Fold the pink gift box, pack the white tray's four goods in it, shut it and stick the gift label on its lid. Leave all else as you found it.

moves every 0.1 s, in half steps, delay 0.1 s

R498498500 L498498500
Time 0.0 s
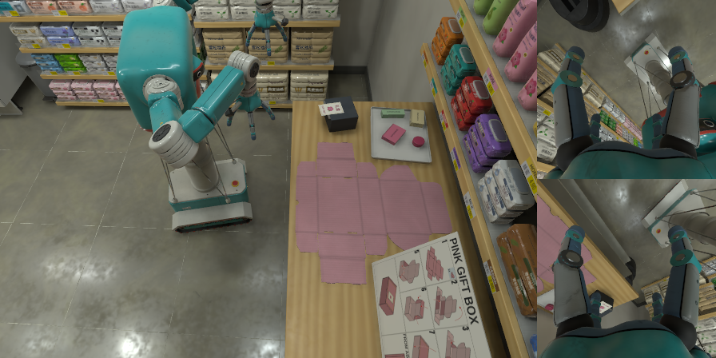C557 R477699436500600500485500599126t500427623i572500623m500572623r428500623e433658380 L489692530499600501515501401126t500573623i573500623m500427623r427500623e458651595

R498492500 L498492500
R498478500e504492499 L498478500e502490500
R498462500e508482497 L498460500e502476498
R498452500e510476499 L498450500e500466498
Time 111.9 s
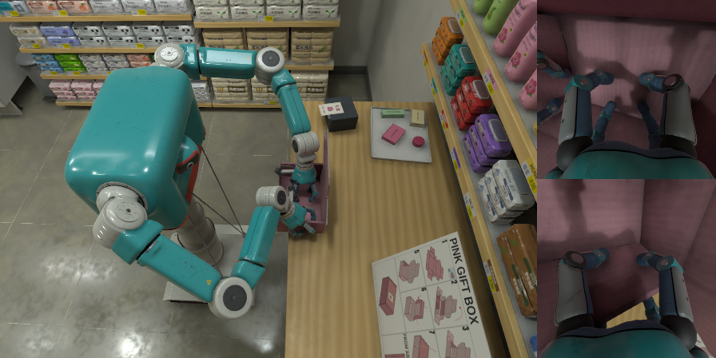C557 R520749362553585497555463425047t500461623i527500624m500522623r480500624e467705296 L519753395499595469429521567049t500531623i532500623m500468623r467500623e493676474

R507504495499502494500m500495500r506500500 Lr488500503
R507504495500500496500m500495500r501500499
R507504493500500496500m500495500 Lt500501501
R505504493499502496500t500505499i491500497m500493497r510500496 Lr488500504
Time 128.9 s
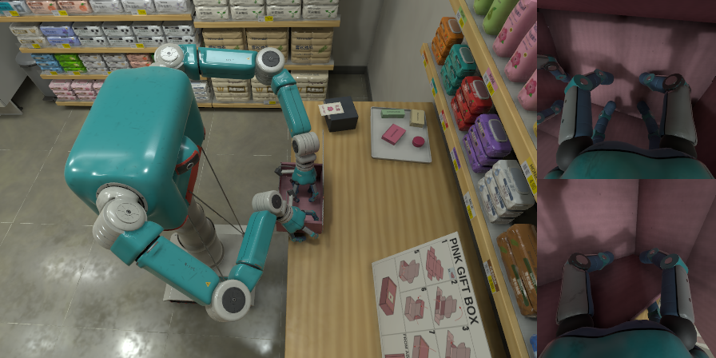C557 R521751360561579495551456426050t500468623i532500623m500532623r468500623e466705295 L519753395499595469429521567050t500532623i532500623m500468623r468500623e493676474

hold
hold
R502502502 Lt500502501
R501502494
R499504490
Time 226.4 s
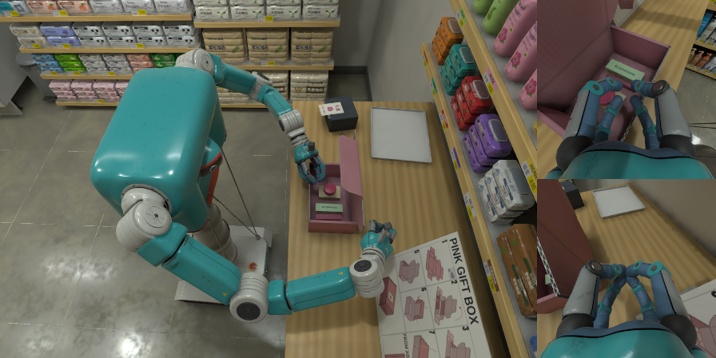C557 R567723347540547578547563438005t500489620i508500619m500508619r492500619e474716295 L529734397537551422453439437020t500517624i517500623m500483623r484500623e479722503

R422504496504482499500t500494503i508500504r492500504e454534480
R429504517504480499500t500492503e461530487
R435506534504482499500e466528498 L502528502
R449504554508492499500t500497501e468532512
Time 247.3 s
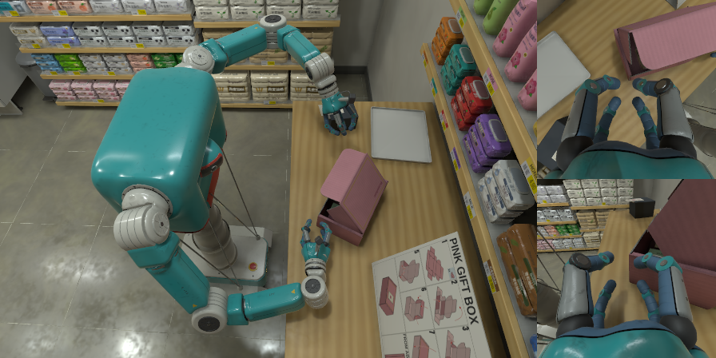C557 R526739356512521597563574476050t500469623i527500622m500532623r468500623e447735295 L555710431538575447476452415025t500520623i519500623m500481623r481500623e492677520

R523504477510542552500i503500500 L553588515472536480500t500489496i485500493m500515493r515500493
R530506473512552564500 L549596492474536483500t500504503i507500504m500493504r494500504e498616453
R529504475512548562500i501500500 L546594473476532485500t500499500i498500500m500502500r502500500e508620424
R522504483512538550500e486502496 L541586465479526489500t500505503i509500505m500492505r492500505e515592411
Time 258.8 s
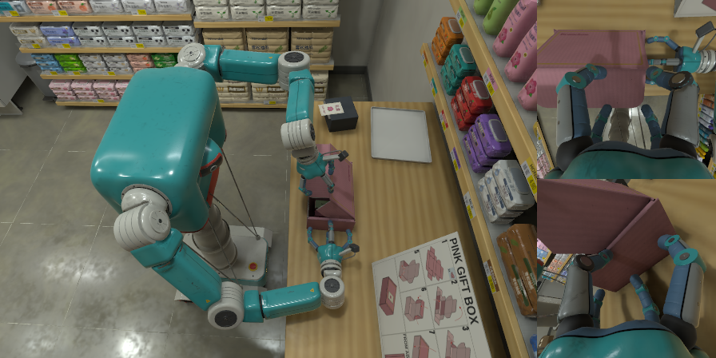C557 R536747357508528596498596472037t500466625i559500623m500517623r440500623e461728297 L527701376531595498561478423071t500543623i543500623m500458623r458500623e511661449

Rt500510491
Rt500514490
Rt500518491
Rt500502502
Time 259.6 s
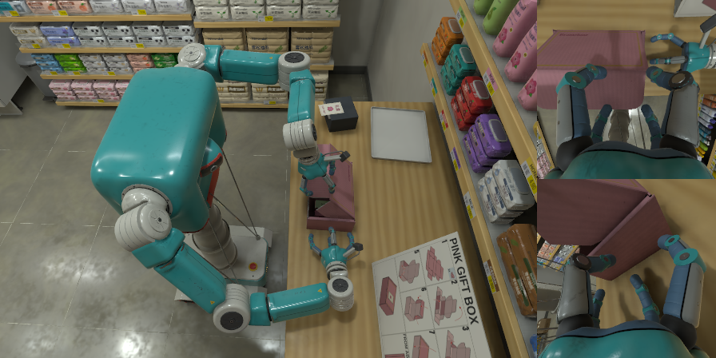C557 R538747350494547588510588454033t500470623i559500623m500517623r440500623e470719294 L528702375530595498561479423071t500543623i543500623m500458623r458500623e511662449

R536484484456438468500
R540484489454432464500
R537486491458438468500
R533488492465448473500
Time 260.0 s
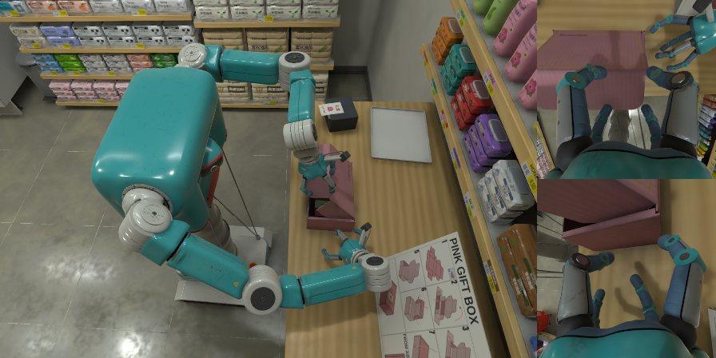C557 R546744346472576559554563444034t500469623i559500623m500517623r440500623e490698305 L528702375530595497561479423071t500543623i543500623m500458623r458500623e511662449

R523492495476462481500
R510494497489480489500
R504496500497494496500
R500498500498498498500
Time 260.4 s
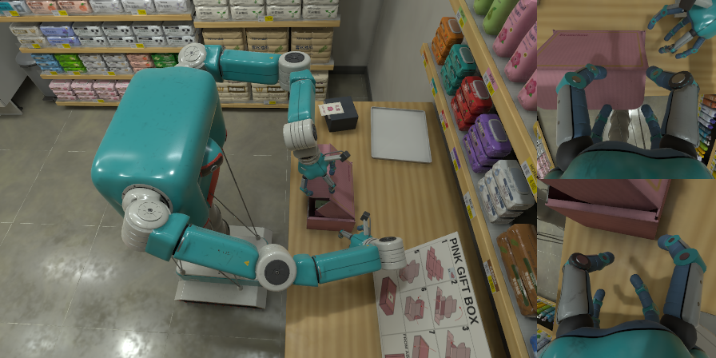C557 R550744345470584544569551450034t500469623i559500623m500517623r440500623e494691311 L528702375530595498561479423071t500543623i543500623m500458623r458500623e511662449

hold
hold
Rt500503500i505500500m500502500r504500500
Rt500513502i501500502r511500500
Ri501500502r511500500
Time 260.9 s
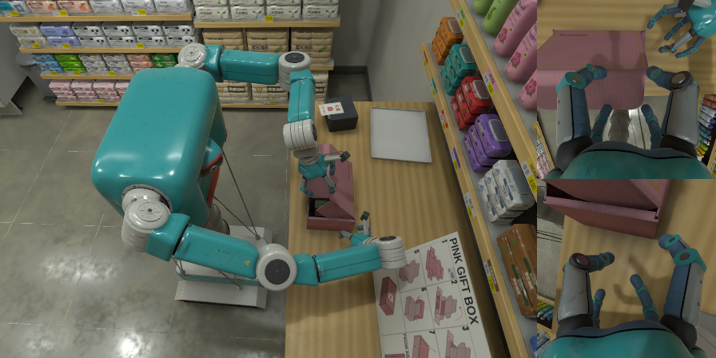C557 R550744345470585544570551450031t500473623i562500623m500518623r444500623e494691311 L528702375530595497561479423071t500543623i543500623m500458623r458500623e511662449

Rt500514500i502500501
Rt500510499i504500500
Ri505500500
Ri505500499
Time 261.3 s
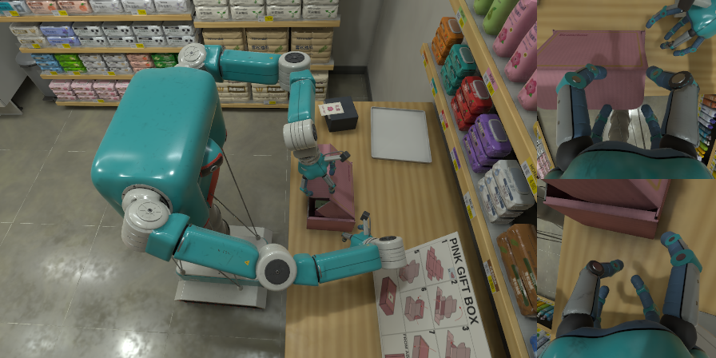C557 R550744345470585544570551450018t500487624i565500624m500519623r451500623e494691311 L528702375530595497561479423071t500543623i543500623m500458623r458500623e511662449

Ri505500499
Ri506500499
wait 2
R499502524 L497498508
R500506544 L498502516
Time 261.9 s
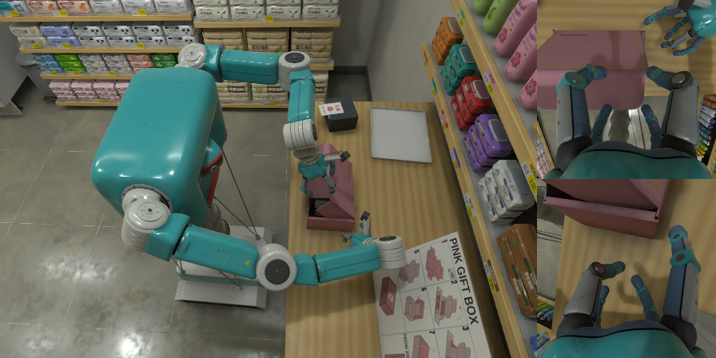C557 R550744347470585544570551450017t500488624i573500623m500519623r451500623e495691313 L528702376530595498561479423071t500543623i543500623m500458623r458500623e511662449

R498504544 L500506518
R496500534 L497510512500502500500
R492500519 L495516505
R489498511 L494520503
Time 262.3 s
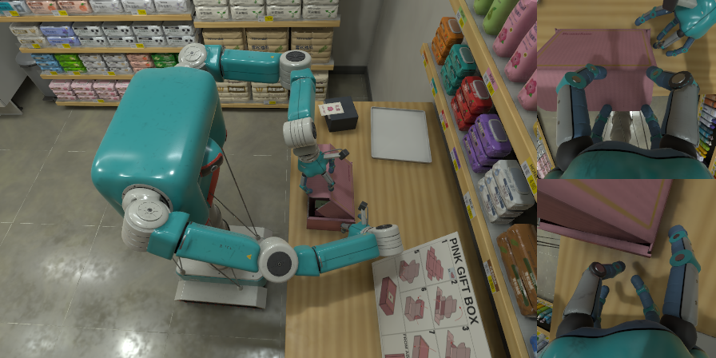C557 R549745354470585544570551450017t500488624i573500623m500519623r451500623e495692316 L528705379530595497560479423071t500543623i543500623m500458623r458500623e512664452

L490524503499500496500
L484530502499500492500
L484532502500500488500
L488532500500500488500m500499500
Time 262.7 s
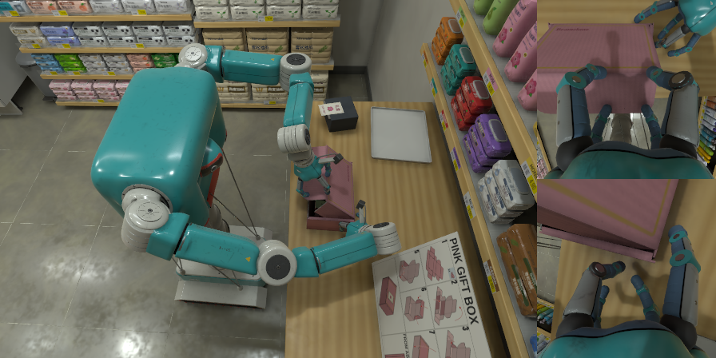C557 R549745355470585544570551450017t500488624i573500623m500519623r451500623e494693315 L525711379536593497559475423072t500543623i543500623m500458623r458500623e512667453

L494534499498500488500
L500534500497500490500
L504524500499500492500
L504514499
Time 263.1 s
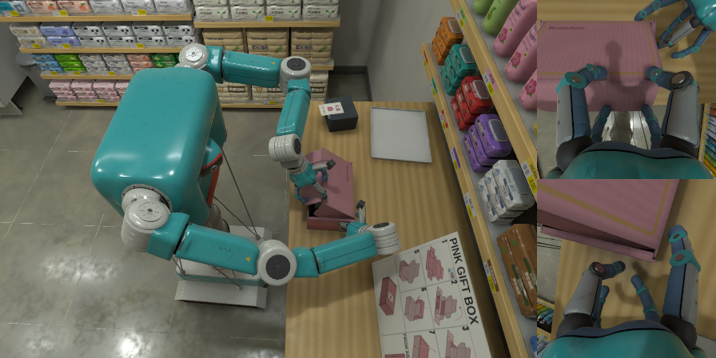C557 R549745355470585544570551450017t500488624i573500623m500519623r451500623e494693315 L525718379543590496557470424073t500543623i543500623m500456623r458500623e512671454

L502506498500500498500m500501500
L500500500
Lm500502500
hold
L500498500m500503500
L510506499
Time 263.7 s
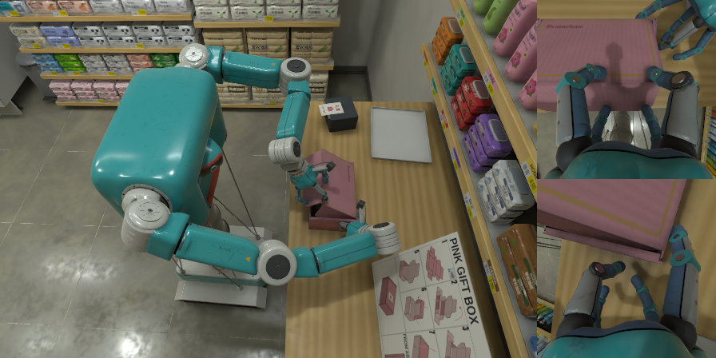C557 R549745355470585544570551450017t500488624i573500623m500519623r451500623e494693315 L526719379543590496557469424073t500543623i543500623m500456623r458500623e512671453

L518514498m500503499
Ri499500500 L524516499500500502500
Ri498500500 L527514497499500506500
Ri497500500 L518508498m500503500
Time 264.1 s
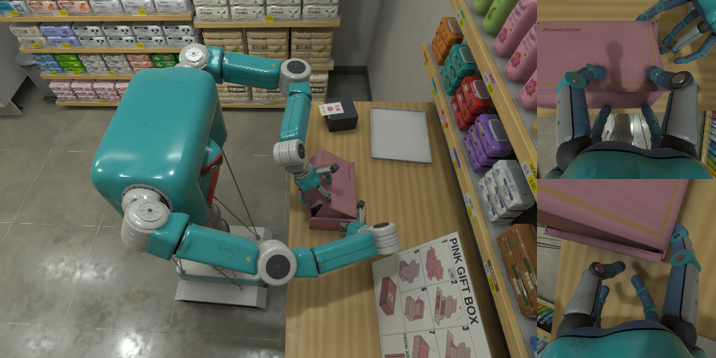C557 R549745355470585544570551449017t500488624i574500623m500519623r451500623e494693315 L530722378542591496557470424073t500543623i543500623m500457623r457500623e512673453

Ri495500501 L508502499
R496496501i494500502 L502500500500500500500
Ri494500503
Ri493500504 L500498500
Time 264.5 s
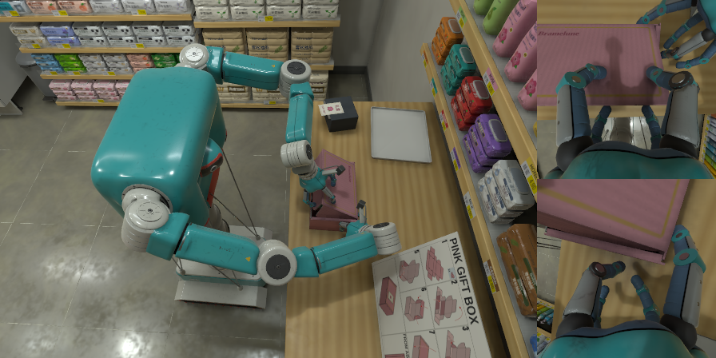C557 R549745355470585544570551449017t500488624i573500622m500519623r451500623e494693315 L532724378540592496558471424072t500543623i543500623m500457623r457500623e512673453

hold
Ri493500504 L498500500
L496512501500500496500m500503501
Ri493500503 L492524503501500494500
Ri497500501 L486526502499500494500
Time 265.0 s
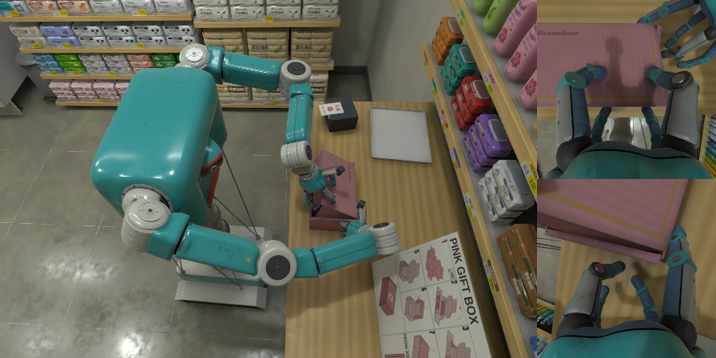C557 R549745355471585544569551449017t500488624i573500624m500519623r451500623e494693315 L531725378541591496557471424072t500543623i543500623m500457623r457500623e512674453

Ri504500497 L482522502m500504500r502500500
Ri507500496 L479512503500500502500
Ri506500496 L481504504501500506500i498500500r501500500
R498498500500500500500i501500499 L488500500501500506500i497500500m500499500
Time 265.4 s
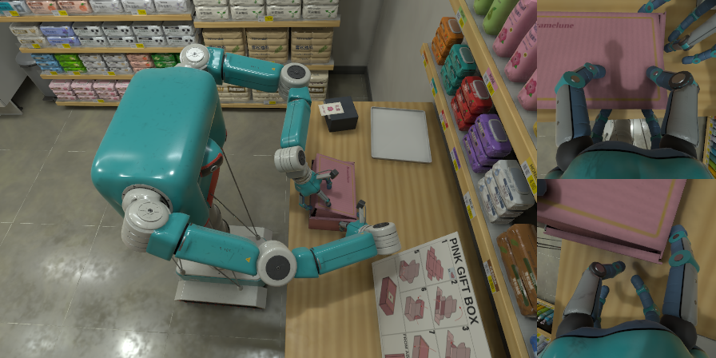C557 R549745355470585544570551450017t500488624i576500622m500519623r451500623e494693315 L528729379542591496557470424070t500543623i545500623m500460624r458500623e511676454

Ri497500501 Lr499500500
Ri496500502 Li496500500m500497500
R498496500
R498494500i498500501 L496500500t500504500i499500500m500494500r495500500
R500484496 L492508501499502508500t500511499i507500500m500489500r490500500
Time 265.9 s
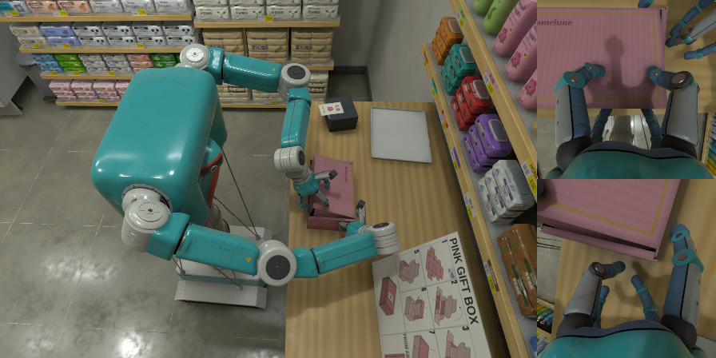C557 R549745355470585544570551449017t500488624i574500623m500519623r451500623e494693315 L527729379541591497558472423072t500543623i545500623m500458623r457500623e511677453

R501470492 L488516502500502516500t500513499i508500500
R499460490 L488516502502500518500t500507500i508500500
R498456488 L486516500502500518500t500501500
R490450483504502497500 L488518502500500514500i503500500
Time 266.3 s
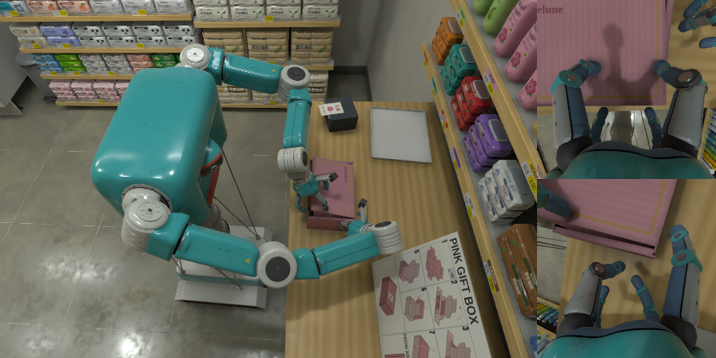C557 R549739353470585544570551449017t500488624i573500623m500519623r451500623e494691311 L525733379530595497560479423093t500554623i554500623m500448624r448500623e511679454

R485442478511506491500e475518440 L490520503501498510500
R473436470522510483500 L492520501i499500500
R464432467531514476500 L494516499500500502500
R463440471531514476500 L496510500i497500500
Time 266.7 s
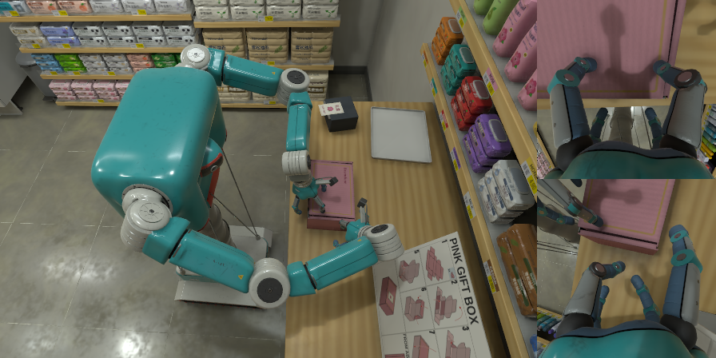C557 R546727348482581556572550451017t500488624i573500623m500519623r451500623e485697294 L523738380524597498561483423092t500553623i557500623m500447624r448500623e510682454

R470454480525512481500 L498500500i495500500
R483472490515506490500 L500476504
L497450506i494500500
R498496500 L498438516500502498500i498500501
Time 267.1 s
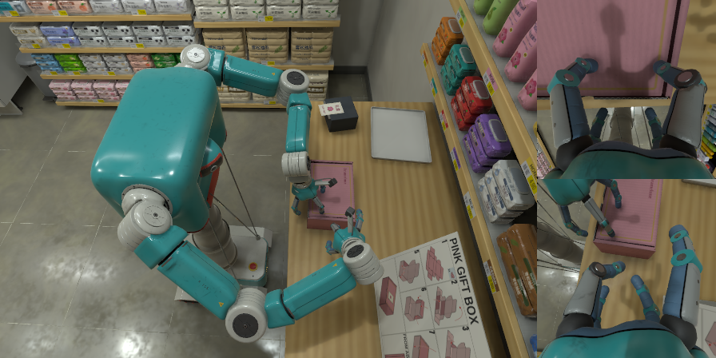C557 R541718344496573569574548453017t500488624i573500623m500519623r451500623e478702286 L523735380524597498561483423092t500553623i553500623m500447624r448500623e511680454

R498498502500500500500 L500436528500508498500
L504442561500524496500i501500500
L508452598501542490500
L510462626502552486500
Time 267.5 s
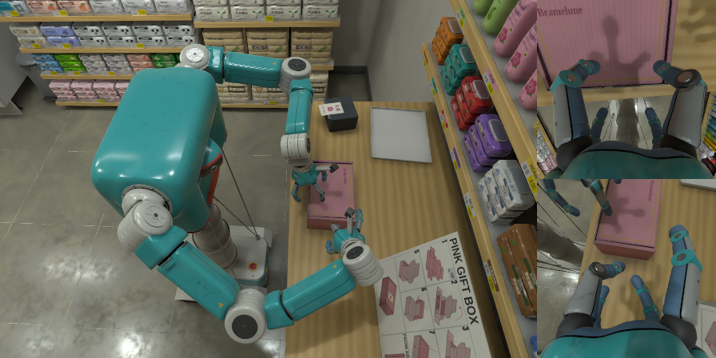C557 R541719344496573569574549453017t500488624i573500623m500519623r451500623e478702286 L524723390526596495550482415092t500553623i552500623m500447624r448500623e513672470

R498496502 L513466637500558486500
L516470641496560487500
L518472643490560487500
L519476639485558488500
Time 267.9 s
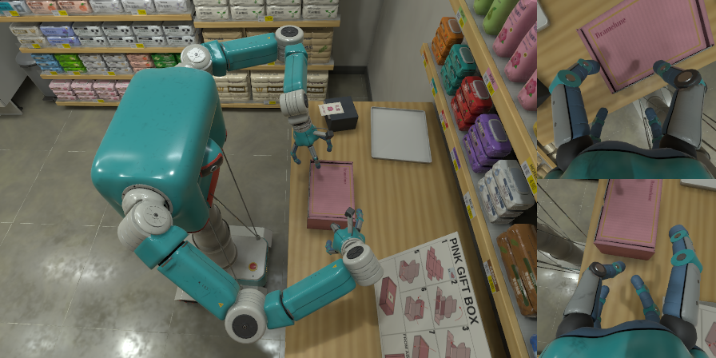C557 R541718344495573569574549454017t500488624i573500623m500519623r451500623e478702286 L528716419530593479507475403092t500553623i553500623m500447624r448500623e501668509

L520480630485554490500
L518484599487542490500
L513488560491526493500
L507494527496512498500
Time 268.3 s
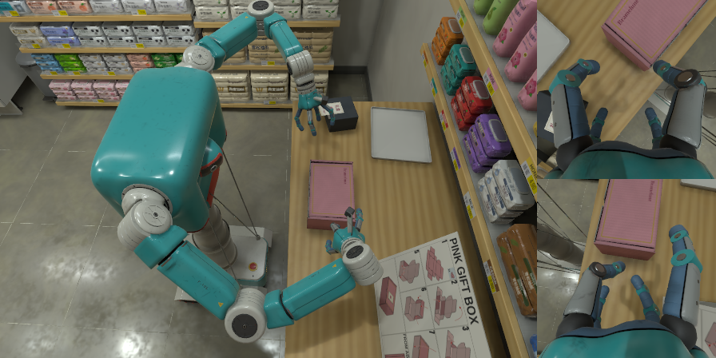C557 R541718345495573569574549453017t500488624i573500623m500519623r451500623e478702286 L532712444526587458472465411092t500553623i553500623m500447624r448500623e481664530

hold
L500496502
hold
Lt500499500i499500500r501500500
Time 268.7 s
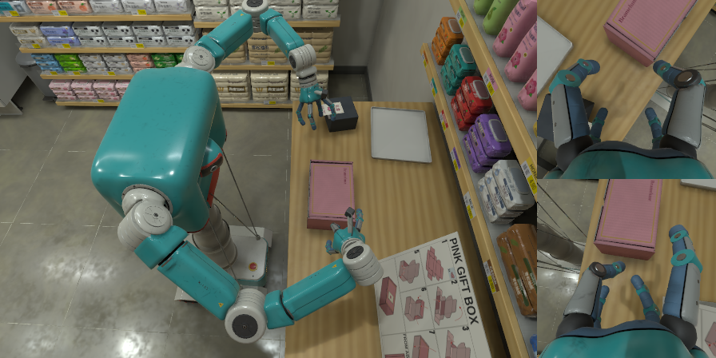C557 R541718344495573569574549453017t500488624i573500623m500519623r451500623e478702286 L532712446524587456469464412092t500553623i553500623m500447624r448500623e481664531

L495504528495486491500t500491500i490500500m500508500r509500500
L489514569485464478500t500488500i487500500m500511500r512500500
L483520591477452471500i488500500m500511500r512500500
L483522587479454473500t500494500i495500500m500511500r505500500
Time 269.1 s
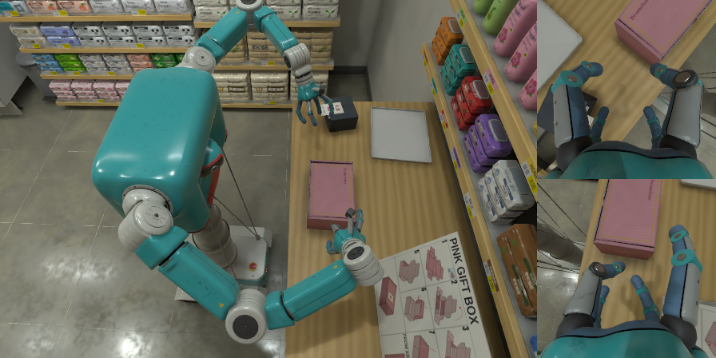C557 R541719344495573569574549453017t500488624i573500623m500519623r451500623e478702286 L532714456542580456481461410076t500544623i544500623m500455624r456500623e465660540

L490522567483462478500t500496500i495500500m500505500r505500500
L494518546488474484500t500496500i496500500m500505500r504500500
L496512534491482489500t500495499i492500499m500508498r509500498
L497510528493486491500t500499500i499500500m500502500r502500500
